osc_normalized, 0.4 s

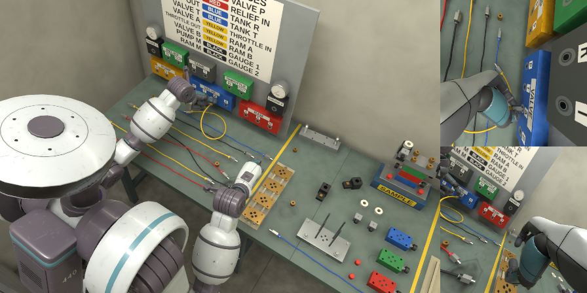R 568 -203 947, 43 0 -90, 90 0 43, 18, tips 24 31 133, 25 86 135, 8 55 93. L 842 174 899, 70 -54 -47, 11 -57 82, 1, tips 21 -43 153, 24 -73 155, 9 -56 78. Base. Camera -71 -464 2067, 50 32 -80, 56 -83 2

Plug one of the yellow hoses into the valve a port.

[0.000, 0.000, 0.000, 0.000, 0.000, 0.000, 0.68, 0.000, 0.000, 0.000, 0.000, 0.000, 0.000, 0.000, 0.000, 0.000, -0.017, 0.001, -0.004, 0.000, 0.007, -0.002, 1.00, 0.000, 0.000, 0.000, 0.000, 0.000, 0.000, 0.000, 0.000, 0.000, 0.000, 0.000, 0.000]
